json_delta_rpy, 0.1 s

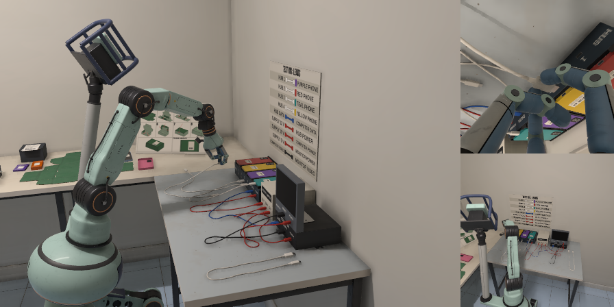R 500 262 100, 27 3 -96, 95 13 28, 22, tips 0 28 100, 14 5 136, -14 5 136. Base. Camera 133 -1500 710, 22 93 -30, 97 -24 -2

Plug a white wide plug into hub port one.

{"arm": {"position": {"x": 10.3, "y": 0.8, "z": -12.9}, "rotation": {"roll": -0.3, "pitch": 0.9, "yaw": -1.8}, "grip": 0.05}}
